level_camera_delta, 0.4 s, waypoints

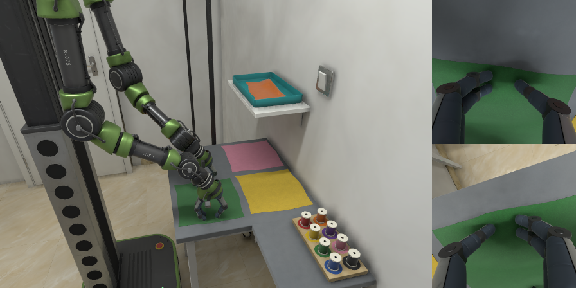R -41 761 802, 0 100 0, -100 0 -1, 31, tips 0 -23 145, 12 26 146, -12 26 146. L -78 760 1001, 0 100 0, 98 -1 20, 34, tips 0 25 145, 12 -26 146, -12 -25 146. Base. Camera 777, -2 50 87, 100 3 0

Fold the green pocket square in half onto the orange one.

R501503500500500499490t500502501i500499500m500496500 L500503501500500499480t500489496i500509498m500510498 B500500500
